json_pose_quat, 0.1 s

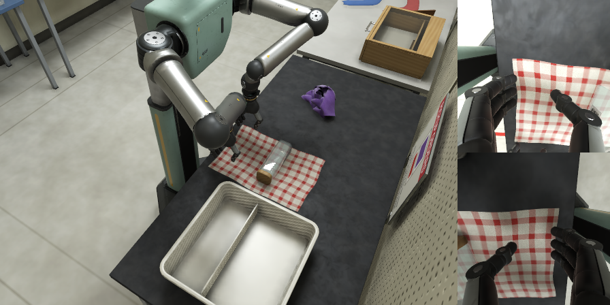R 274 -145 62, 0 0 -100, -100 1 0, 57, tips 0 -38 145, 23 37 147, 0 36 147, -23 37 147. L 271 59 76, 0 1 -100, 100 -1 0, 56, tips 0 38 145, 23 -36 147, 0 -36 147, -23 -36 147. Base. Camera 757 -920 1147, -33 56 -76, 86 52 0
{"right": {"position": [0.274, -0.145, 0.062], "rotation": [0.002, -0.703, 0.711, 0.000], "gripper": 0.057, "thumb": [0.000, -0.038, 0.145], "index": [0.023, 0.037, 0.147], "middle": [0.000, 0.036, 0.147], "ring": [-0.023, 0.037, 0.147]}, "left": {"position": [0.271, 0.059, 0.076], "rotation": [0.000, -0.712, -0.702, -0.003], "gripper": 0.056, "thumb": [0.000, 0.038, 0.145], "index": [0.023, -0.036, 0.147], "middle": [0.000, -0.036, 0.147], "ring": [-0.023, -0.036, 0.147]}, "base": [0.000, 0.000, 0.000]}

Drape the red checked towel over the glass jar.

{"right": {"position": [0.274, -0.145, 0.061], "rotation": [0.001, -0.703, 0.711, 0.000], "gripper": 0.056, "thumb": [0.000, -0.037, 0.145], "index": [0.023, 0.036, 0.147], "ring": [-0.023, 0.036, 0.147]}, "left": {"position": [0.272, 0.051, 0.063], "rotation": [-0.001, -0.712, -0.703, -0.003]}}
